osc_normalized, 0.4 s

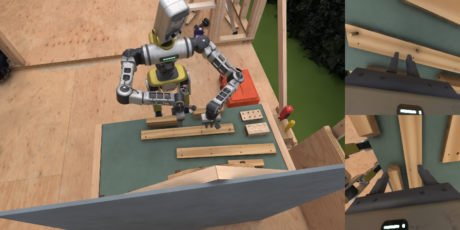R 404 -12 131, 0 0 -100, 100 -10 0, 78. L 475 159 89, 1 0 -100, -10 -99 0, 21. Base. Camera 1082 -165 1317, -52 8 -85, 23 97 -4

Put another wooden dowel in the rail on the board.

[0.000, 0.000, 0.000, 0.000, 0.000, 0.000, -0.41, -0.100, 0.548, -0.014, 0.000, 0.000, 0.000, 0.62, 0.000, 0.000, 0.000]
